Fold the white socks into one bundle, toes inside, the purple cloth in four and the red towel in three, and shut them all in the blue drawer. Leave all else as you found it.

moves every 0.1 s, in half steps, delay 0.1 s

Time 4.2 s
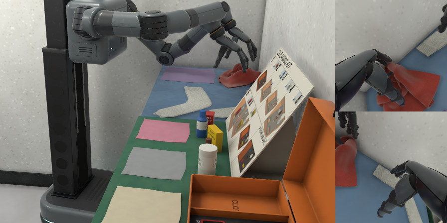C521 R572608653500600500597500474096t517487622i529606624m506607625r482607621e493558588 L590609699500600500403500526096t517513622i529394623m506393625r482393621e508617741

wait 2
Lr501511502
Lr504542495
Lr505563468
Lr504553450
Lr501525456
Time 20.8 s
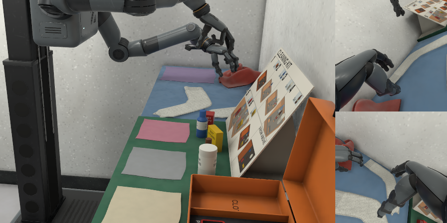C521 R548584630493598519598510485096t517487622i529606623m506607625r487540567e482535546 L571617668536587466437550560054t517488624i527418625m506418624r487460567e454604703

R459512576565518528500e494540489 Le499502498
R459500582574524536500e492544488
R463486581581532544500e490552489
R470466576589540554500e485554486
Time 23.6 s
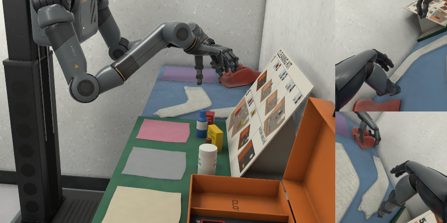C521 R543604597525597502582478553096t517487622i529606623m506607625r487540567e437606560 L571617668536587466437550560054t517488624i527418625m506418624r487460567e454604703

R471514491509506520500
R483508493505504513500
R492506496
hold
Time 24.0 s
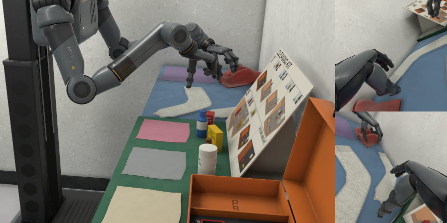C521 R537607595512599507587486548096t517487622i529606623m506607625r487540567e436606560 L571617668536587466437550560054t517488624i527418625m506418624r487460567e454604703

hold
hold
L510502492499500498500
L521506482497500499500
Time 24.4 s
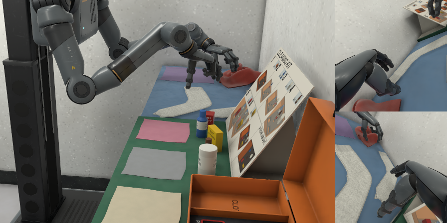C521 R537607595512599506587486548096t517487622i529606623m506607625r487540567e436606560 L572617667536586465438550560054t517488624i527418625m506418624r487460567e455604703

L540508469497502497500
L557510457495502493500
L567514449494500494500
L570516446494498494500
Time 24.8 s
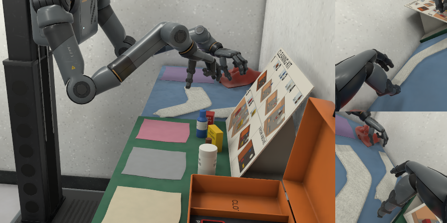C521 R537607595512599506587486548096t517487622i529606623m506607625r487540567e436606560 L583620658539584462440554559054t517488624i527418625m506418624r487460567e464600698

L568516446493498492500
L562518448495500493500
L547524460496500495500e550460485
L532530476
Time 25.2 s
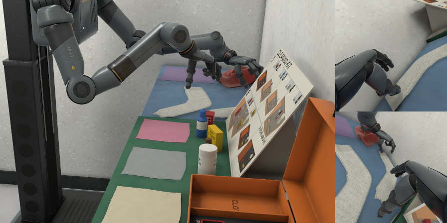C521 R537607594512599506587486548096t517487622i529606623m506607625r487540567e436606560 L597624647542581458442559556054t517488624i527418625m506418624r487460567e477592692

L516534492499498496500
L505532496
L500526500
L500518500
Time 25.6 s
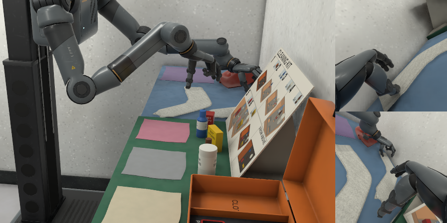C521 R537607595512599506587486548096t517487622i529606623m506607625r487540567e436606560 L599630646544580458443561556051t517485624i527418625m506418624r487460567e480589690

Lt499504500
L500514500t499506500
Lt499508500
Lt499509500
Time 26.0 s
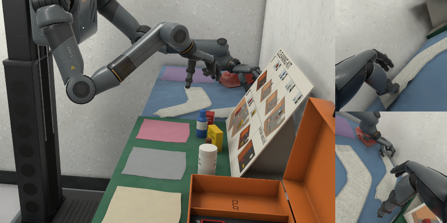C521 R536607595512599506587486548096t517487622i529606623m506607625r487540567e436606560 L599631646544580458443560556048t517483623i527418625m506418624r487460567e481588689

Lt499510500
Lt499511500
Rt500501500 Lt499512500
Rt500506502i499494501m500494500 L495512504t499513500
Rt500511502i499489501m500488500 L490514508t499513500
Rt500514502i499489501m500488500 L479514514t499514500
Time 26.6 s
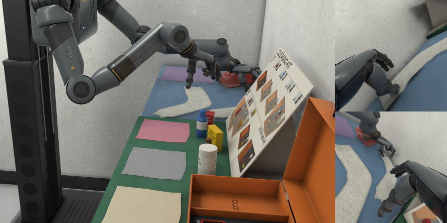C521 R537607594512599506587486548091t517492624i528600625m506601625r487540567e436606560 L598631646544580458443561556049t517484623i527418625m506418624r487460567e480589690

Rt500511500i499488500m500488500 L467514522t500515500
Rt500509499i499488500m500488500 L462514526t500516500
Rt500509499i499489500m500488500 L461514527t500516500
Rt500505500i500496500m500495500 L467516520t500516500
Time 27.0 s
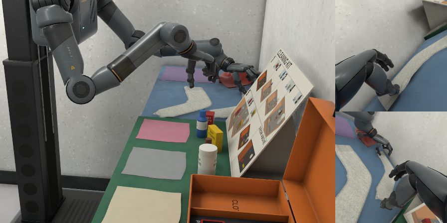C521 R536607595512599506587486548062t517506623i527585625m506586625r487540567e436606560 L591630650544579458443561555052t517486623i527418625m506418624r487460567e471596694

Rt500501500 L477516514t500516500
Rt500509500i500496500m500496500r500500499 L486510509
Rt500502500i500498500m500498500r500500499 L494498506t500517500
Rt500508500i500496500m500496500 L498482505502504506500
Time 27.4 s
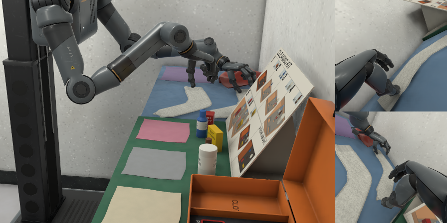C521 R537607595512599506587486548052t517513624i527581625m506582625r487540566e436606560 L588629652544580458443561555057t517491624i527418625m506418624r487460567e468598696

Rt500499500i500501500m500501500r500500501 L498468505507506508500
Rr500500501 L499462504513510512500t500504499
Rm500501500 L502470506519514517500t500490500
L503480508524516519500t500487500
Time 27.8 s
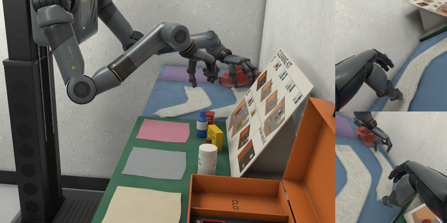C521 R537607595512599506587486548053t517512624i527582625m506582625r487540567e436606560 L588623653533587463442549565066t517500623i527418625m506418624r487460567e473594699

R500500500 L503488508524518521500t500489500
L503488508526518520500t500494500
L501488508526518519500
L500488506522514514500
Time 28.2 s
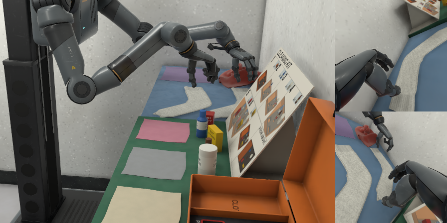C521 R537607595512599506587486548053t517512624i527582625m506582625r487540567e436606560 L588621656515596478447527580055t517489624i527418625m506418624r487460567e483584700

L499492503514508510500
L499496503508504506500
hold
hold
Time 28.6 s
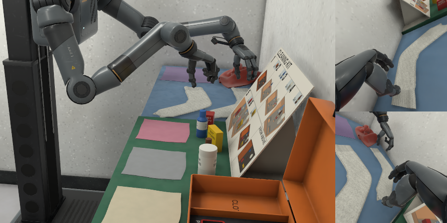C521 R537607595512599506587486548053t517512624i527582625m506582625r487540567e436606560 L588620657510598484449518584054t517489624i527418625m506418624r487460567e486580699

R502502499
R508510499501498502500 L502504499503502501500
R519520500499496504500 L502510499505504502500
R539536501496492506500 L503516497508506506500
R556552502494488508500 L504522499511508507500
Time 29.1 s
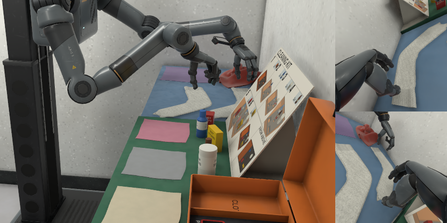C521 R540610595510599506586488550053t517512624i527582625m506582625r487540567e440605560 L588621656508599487451515586054t517489624i527418625m506418624r487460567e488578697

R562562502495488510500 L504526501513508508500
R561564500494488508500 L504532501515508507500
R549562500494490506500 L502532499512506504500
R532554501495494504500 L500534500508504504500
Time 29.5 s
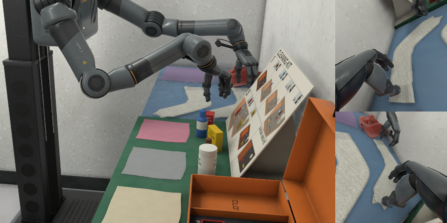C521 R553624594502600502581497558053t517512624i527582625m506582625r487540567e451599560 L588628657502600497456504589054t517489624i527418625m506418624r487460567e493572692

R516546503 L500536500
R504538501 L500534500
R500528500 L500528500
R500518500 L500516500
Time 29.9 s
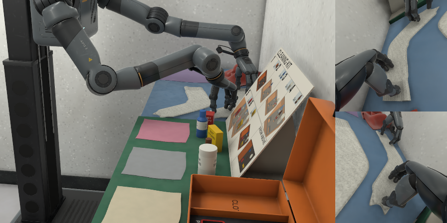C521 R556634595500600500580499560053t517512624i527582625m506582625r487540567e452599561 L588635657500600499457501590054t517489624i527418625m506418624r487460567e495567686

L498518501t500499500
hold
Rt500499500
Lt501498500
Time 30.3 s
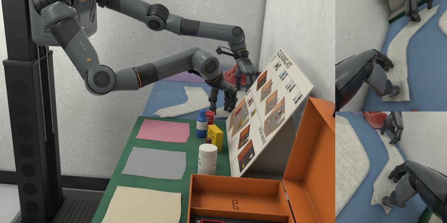C521 R556634595501600500580499559053t517512623i527582625m506582625r487540567e451599561 L588635656501600499457501590055t516490623i527418625m506418624r487460567e496565685

Rt500503500i500497500m500497500 Lt501496500i500503500m500502500
R503510501t500505500i500495500m500495500 Lt500494500i500505500m500505500
L500516500
R505510502t500505500i500495500m500495500 L499516498i500505500m500504500
R507510502t500504500i500495500m500495500 L499516496t501495500i500505500m500504500
R507510502t500504500i500495500m500495500 L499516496t501495500i500505500m500504500
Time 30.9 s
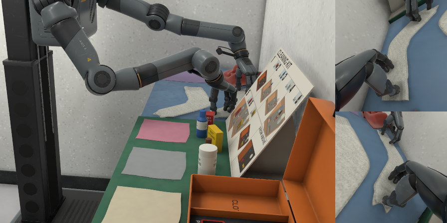C521 R556634595501600500580499559045t516515623i526577625m506577624r487540567e452599562 L589635656501600499457501590048t516487623i526422625m506423624r487460567e496566685

R505510502t500504500i499495500m500495500 L499514496i500505500m500504500
R505510502t500504500i499494500m500495500 L499514496t501495500i500505500m500504500
R505510502t501504500i499494500m500495500 L499514496t501495500i500505500m500504500
R506510504t501505500i499494500m500495500 L499514496i500505500m500504500
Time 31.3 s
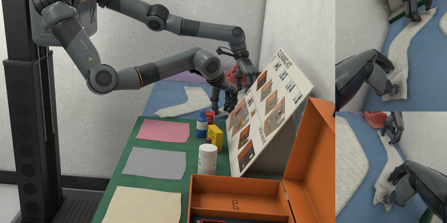C521 R557634596501600501580499559036t516518624i526571625m506571624r487540567e453598562 L589635655501600499457501590040t516485623i526428625m506428624r487460567e496566685

R506510504i499494500m500495500 L499514496t501495500i500505500m500504500
R505510502t500505500i499494500m500495500e505494490 L499514496t501495500i500505500m500504500
R505510502t500505500i499494500m500495500e505492485 L499512496i500505500m500504500
R505510502t500505500i499494500m500495500e506494492 L499512496t501495500i500505500m500504500
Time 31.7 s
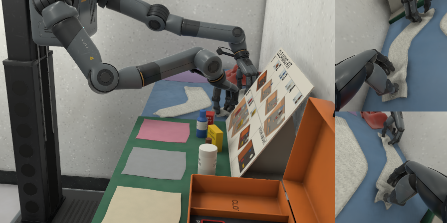C521 R558634597501600501580499559026t517522624i525565625m506565625r487540567e454597561 L589635654501600499457501590032t516481623i525433625m506433624r487460567e496565684

R505510502t500505500i499493500m500495500e504498499 L499512496t501495500i500505500m500504500
R504510501t500505500i499493499m500495500 L499512496i500505500m500504500
R504510501t500505500i499493499m500495500 L499512496t500495500i500505500m500504501
R505510502t500505500i499493500m500495500 L499510496t500495500i500505500m500504501
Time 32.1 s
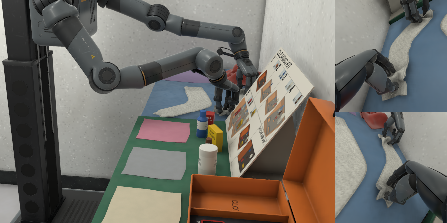C521 R559634597501600501580498559014t517528624i524557625m506559625r487540567e455596561 L589635653501600499457501590022t517477623i525438625m506438624r487460567e496566684

R505510502t500506500m500495500 L499510496t500495500i500505500m500504500
R505510502t500506500i499494499m500495500 L501510496t501495500i500505500m500505500
R505510502t500506500i500495499m500495500 L501510496t501495500i499505500m500505500
R504510501t500507500m500495500 L499510496t500495500i499506500m500505500
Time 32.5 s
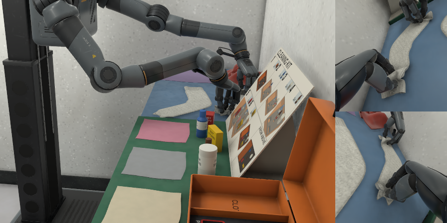C521 R560634598501600501580499559003t516532624i524550625m506553625r487540567e456596562 L589635652501600499457502590012t516472623i524444625m506444624r487460567e496565683

R504510501t501503499m500495500 Lt500495500i499506500m500505500
Rt501511497i500495498m500496498r500500499 Lt500495500i499506499m500505500
R502510499t503525491i499489495m500490494r500500497 L500508500t500495500m500505500
R499498498t505536485i499484493m500486491 L500498500t501494500m500504500
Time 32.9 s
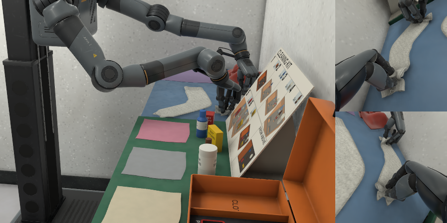C521 R561634599501600500580499559000t516532624i524548624m506550625r487540567e457595562 L589635651501600499457502590002t516469624i524450625m506449625r487460567e496566683

R499482498t505538483i499483492m500485491r500500497 L500482500t502486496i499508497m500505497r500500499
R502460499r500500497 L501460502t503473490i499514494m500512493r500500497
R500444500r500500497 L499444503t505464483i498520490m500517489
R498448501t506537482r500500497 L496448501r500500497
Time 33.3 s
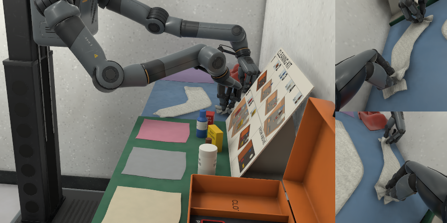C521 R561628598501600501580499559000t515535624i523546623m506548624r487540563e458594561 L589629651500600499457501590000t516467624i524450625m506451625r487460565e494570688

R498464501r500500497 L497464499r500500497
R500482500 L500484500r500500497
Rr500501497 Lr500500497
Rm500485491 L500500500500502500500r500500497
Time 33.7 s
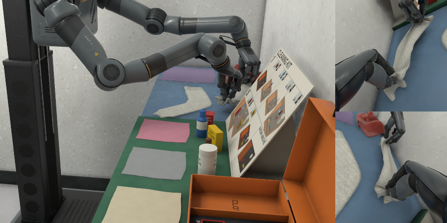C521 R561622598501600500580499559000t515535624i523546623m506548624r487540559e459594560 L589622651500600499456501590000t516466624i524449625m506451624r487460562e494570690

hold
Rr500501499 Lr500499497
hold
Rr500501499
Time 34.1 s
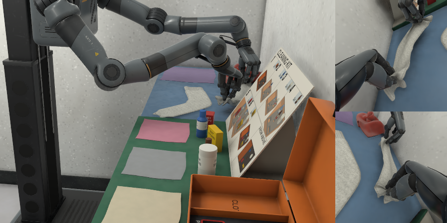C521 R561622598501600501580499559000t515535624i523546624m506548624r487542557e459594560 L588622651501600499457501590000t516466624i524449625m506451624r487459558e494570689

Lr500499499
hold
Lr500499499
hold
R497498499 L497498499
R489490498500498500500 L487490498
R473478497 L472480499500498500500
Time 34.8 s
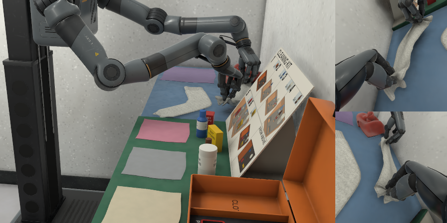C521 R560621598501600501580499560000t515535624i523546624m506548624r486542556e458594560 L588622651500600499457501590000t516466624i524449625m506451624r486457556e493571691

R452464496500498500500 L447466500500496500500
R434458498500496500500 L427460502500496500500
R419470505500496500500 L412472510500494500500
R411488512501496502500 L406490516501494502500
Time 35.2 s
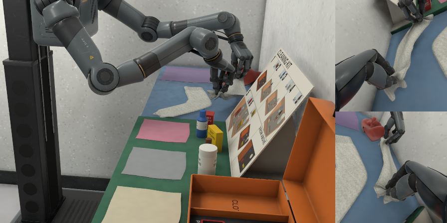C521 R549614598502600501579498561000t515535624i523546624m506548624r486542556e450599556 L575615651501600499455502589000t516466624i524449625m506451624r486457556e481585701

R410504517501494502500 L404506521501496502500
R412516520 L405518525501496502500
R419528518499496503500 L414528522501496502500
R431536514 L428536513
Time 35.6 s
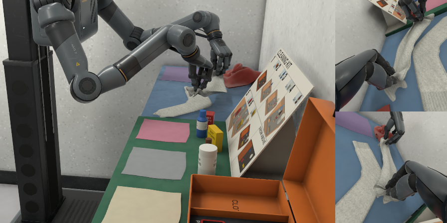C521 R529615602501600501577498564000t515535624i523546624m506548624r486542556e435605554 L555616656502600499451501587000t516466624i524449625m506451624r486457556e464597710

R444544505e437518503 L443546505
R457550498 L457550498499500503500
R468546492 L468546492
R474540486 L474542486
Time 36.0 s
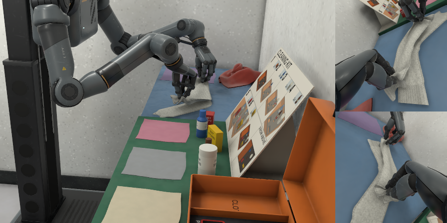C521 R518625602501600500576499565000t515535624i523546624m506548624r486542556e422608554 L543626657501600499450501587000t516466624i524449625m506451624r486457556e453602712

R480534479 L479536478
R484528478 L486528477
R490520482 L490520482
R494512489 L493512492
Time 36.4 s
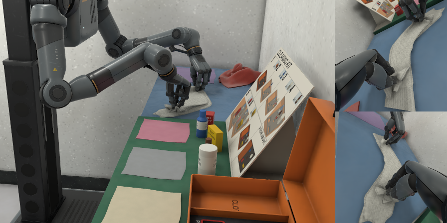C521 R514632598500600501576499565000t515535624i523546624m506548624r486542556e416608552 L539633652501600499450501587000t516466624i524449625m506451624r486457556e450604711

hold
L497504499
hold
hold
hold
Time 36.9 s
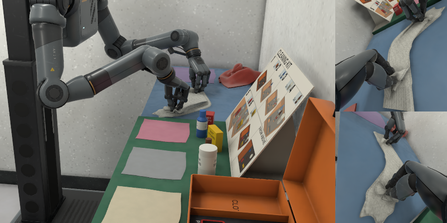C521 R513633597500600500576499565000t515535624i523546624m506548624r486542556e415607551 L538634652501600499450501587000t516466624i524449625m506451624r486457556e450604711

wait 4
R499502498t506531486i499489495m500490493r500500501 Lt504471488i499516493m500511493r500500501
R497502497t503508496i501511502m500510500r500499504 L499504503t502491496i500498499m500494498r500501504
R497500497t502479501i503536504m500532502r500499505 L499504504t501515500i502480501m500476500r500503507
R496500495t501467500i504538501m500535501r500497507 L499504504t500524501i503471500m500472501r500501506
R496500495t500464500i503531498m500528500r500498507 L500504506t500528501i503470499m500477501r500500506
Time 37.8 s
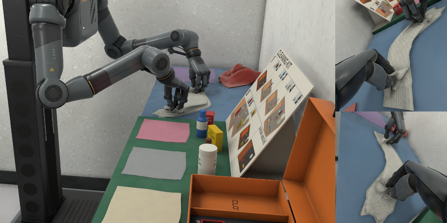C521 R513633597500600500576499565020t517530624i525567627m506567626r487541561e414607551 L538634652501600499450501587013t517469623i525441625m506438624r487460561e450604711

R497502497t500480498i502524494m500518498r500499505 L498504507t500522499i502475497m500484500r500500504
R497502497t500490498i502517495m500509499 L498504507t500515498i502484497m500489499
R494500496t500494499i501507499r500501501 L498504507i501491498m500491500
R494500496 L500502506t500503499i500498500m500497500
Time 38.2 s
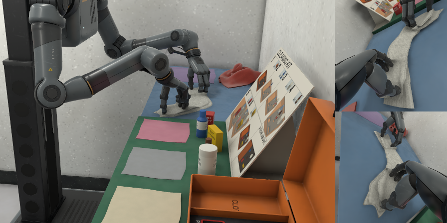C521 R512633596500600500576499565074t517503623i528597622m506590624r487540566e413607551 L538634653501600499450501587063t517494623i527411623m506417624r487460566e449604712

R495500498i499494502 L501502508t501488501i499509502m500506500r500500499
R497500497i499494502m500499501 L501502508t501474498i499517501m500514498r500500497
R496500495t500502501 L500502506t502463495i498521500m500518497
R494500496t500504501i500497501m500499500 L500504506t502471494i499516499m500514497r500500497
